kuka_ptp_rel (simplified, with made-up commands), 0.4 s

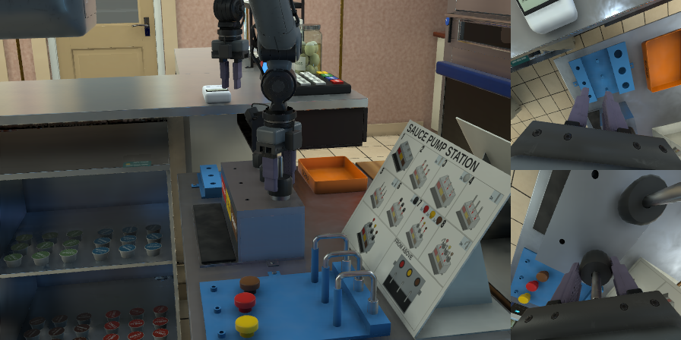R joints 92 18 -129 95 -52 -1 -146, 453 -116 150, 0 0 -100, 74 67 0, 50. L joints 112 65 -130 112 -69 2 14, 416 385 276, 0 0 -100, 86 -51 0, 26. Torso joints 581. Base. Camera 217 -1286 561, 15 94 -31, 99 -16 -2

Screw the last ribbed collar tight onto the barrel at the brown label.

R: PTP_REL {A1 -2.66, A2 2.10, A3 4.31, A4 -0.23, A5 -3.58, A6 -2.24, A7 20.38}
R: GRIP(46.1)
